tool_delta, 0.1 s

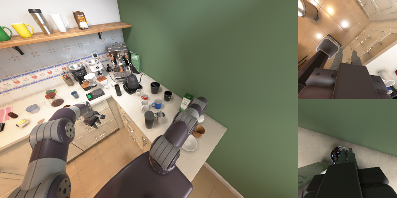R 483 786 646, 23 84 50, 92 -2 -38, 10. L -390 674 378, -4 100 6, 28 -4 96, 30. Base. Head -40 46. Camera 853, 0 72 69, 100 0 0

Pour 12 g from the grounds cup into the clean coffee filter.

R500500500500500500490 L500500500 B500500500
